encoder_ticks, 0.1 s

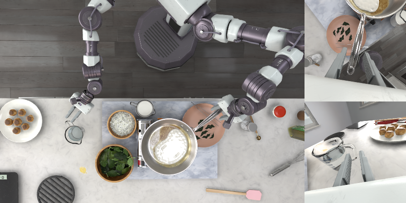R joints 85 -3 -106 51 -7 -44 -70, 837 84 57, 97 14 -21, 14 -99 -1, 23. L joints 37 133 -20 115 -71 37 -73, 291 522 210, 35 -1 -94, -1 -100 0, 46. Torso joints 642. Camera 482 250 1228, -1 4 -100, -74 67 4
3011,2015,847,2628,1968,1546,1253,23,2465,3560,1820,3361,1241,2469,1218,46,642

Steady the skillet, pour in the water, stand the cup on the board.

2996,1968,843,2503,1978,1625,1241,23,2469,3529,1802,3384,1253,2429,1236,46,642
